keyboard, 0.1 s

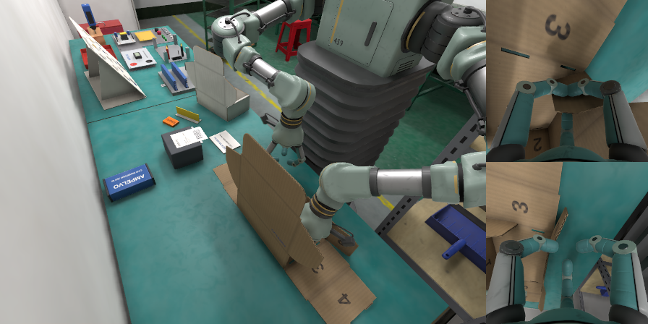R 145 568 553, 0 100 -1, 95 0 30, 31, tips 0 -23 133, 20 12 133, -20 12 133. L 148 619 282, -28 94 -19, 0 -20 -98, 0, tips 0 7 130, 5 -2 130, -11 -6 133. Base. Camera 655, 2 72 69, 100 -3 0

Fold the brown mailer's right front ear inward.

L> d2 s1 q1 B -1 1 -0.3
